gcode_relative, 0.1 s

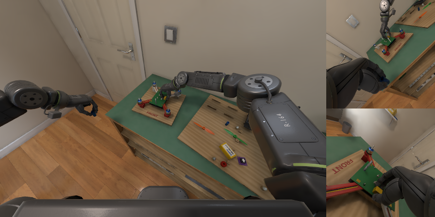R 634 -8 70, 3 6 -100, 46 88 7, 16, tips 13 21 105, 20 50 105, 5 50 106, -9 36 47, -18 35 42. L 431 322 172, 0 0 -100, -82 57 0, 4, tips 13 -30 104, 20 -50 105, 5 -43 105, -8 -36 47, -18 -35 43. Base. Head 0 50. Camera 131 2 559, 64 0 -77, 0 -100 0

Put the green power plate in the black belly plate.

T1 G91 G1 X0.0 Y0.0 Z0.0 A0.0 B0.0 C0.0 S23.1
T1 M100 (thumb) -0.1 1.9 0.0
T1 M100 (ring) 0.0 -0.2 1.7
T1 M100 (little) 0.5 -0.6 1.3
T2 G91 G1 X0.0 Y0.0 Z0.0 A0.0 B0.0 C0.0 S0.0
